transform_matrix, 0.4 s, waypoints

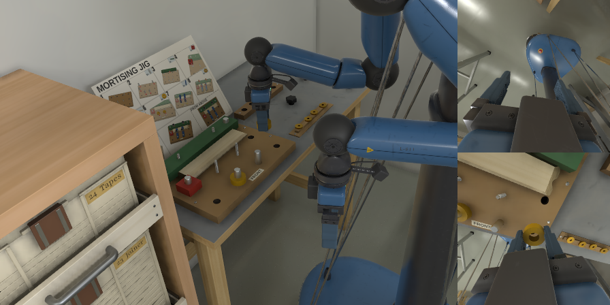R 351 -196 904, 0 -1 -100, 9 -100 1, 42. L 139 216 925, 0 0 -100, 0 -100 0, 94. Base. Camera 126 881 1596, 25 -77 -58, -97 -23 -11
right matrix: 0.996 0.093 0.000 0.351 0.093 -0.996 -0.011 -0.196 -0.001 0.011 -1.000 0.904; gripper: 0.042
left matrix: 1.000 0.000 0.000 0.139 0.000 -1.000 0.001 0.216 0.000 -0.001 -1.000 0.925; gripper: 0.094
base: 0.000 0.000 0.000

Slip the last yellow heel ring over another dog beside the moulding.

right matrix: 0.996 0.092 -0.001 0.356 0.092 -0.996 0.000 -0.103 -0.001 -0.001 -1.000 0.892; gripper: 0.033
left matrix: 1.000 0.000 0.000 0.139 0.000 -1.000 0.000 0.216 0.000 0.000 -1.000 0.925
